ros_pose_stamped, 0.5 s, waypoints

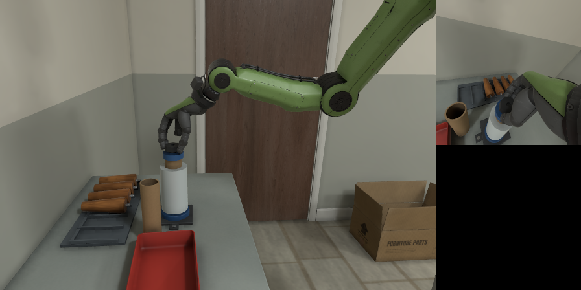R 625 -303 1008, 20 20 -96, 71 -70 0, 35, tips 13 22 124, 24 71 125, 7 74 125, -10 43 56. Camera 599 451 1251, -12 -95 -30, -99 12 1
pose: {position: {x: 0.6245, y: -0.3030, z: 1.0084}, orientation: {x: -0.913, y: -0.381, z: -0.134, w: 0.056}}
gripper: {position: 0.0354}
thumb: {thumb_x: 0.0130, thumb_y: 0.0218, thumb_z: 0.1242}
index: {index_x: 0.0244, index_y: 0.0707, index_z: 0.1255}
middle: {middle_x: 0.0065, middle_y: 0.0738, middle_z: 0.1248}
ring: {ring_x: -0.0098, ring_y: 0.0429, ring_z: 0.0556}

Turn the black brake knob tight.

pose: {position: {x: 0.6246, y: -0.3030, z: 1.0104}, orientation: {x: -0.879, y: -0.473, z: -0.052, w: 0.027}}
gripper: {position: 0.0501}
thumb: {thumb_x: 0.0140, thumb_y: 0.0144, thumb_z: 0.1243}
index: {index_x: 0.0235, index_y: 0.0790, index_z: 0.1256}
middle: {middle_x: 0.0065, middle_y: 0.0797, middle_z: 0.1248}
ring: {ring_x: -0.0098, ring_y: 0.0419, ring_z: 0.0606}
